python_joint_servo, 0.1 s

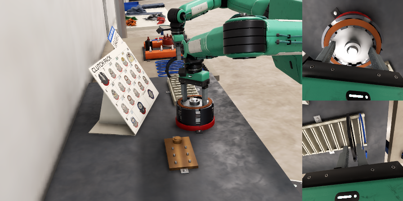R joints 115 70 -118 113 -84 83 -139, 505 -398 1004, -1 1 -100, -1 -100 -1, 19. L joints 101 26 -109 110 -85 74 -53, 506 60 954, -1 1 -100, 70 -71 -1, 81. Torso joints 642. Camera 699 1196 1450, -2 -92 -39, -100 5 -7
right.servo_j([2.013, 1.230, -2.063, 1.979, -1.462, 1.447, -2.427])
right.gripper.move(0.019)
left.servo_j([1.762, 0.454, -1.897, 1.921, -1.488, 1.297, -0.932])
left.gripper.move(0.081)
torso.move(0.642)

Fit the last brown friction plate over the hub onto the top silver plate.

right.servo_j([2.012, 1.229, -2.063, 1.977, -1.461, 1.446, -2.428])
left.servo_j([1.762, 0.453, -1.897, 1.919, -1.487, 1.298, -0.934])
left.gripper.move(0.084)
